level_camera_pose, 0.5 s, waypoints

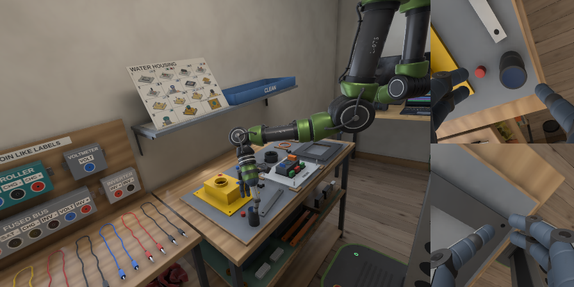R 691 480 1195, 0 100 0, 99 0 -14, 16, tips 0 -17 145, 12 16 147, -12 16 147. L 57 479 631, -6 100 1, 23 2 -97, 77, tips 0 48 146, 12 -46 146, -12 -46 146. Base. Camera 586, -5 35 94, 99 16 0
R673620549500600500599500486016t500500500i500500500m500500500 L514620408494600501523502403077t500500500i500500500m500500500 B500500500

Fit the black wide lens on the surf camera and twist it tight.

R673620549500600500599500486017i500501500 L516620404498600500521500402077t500500499
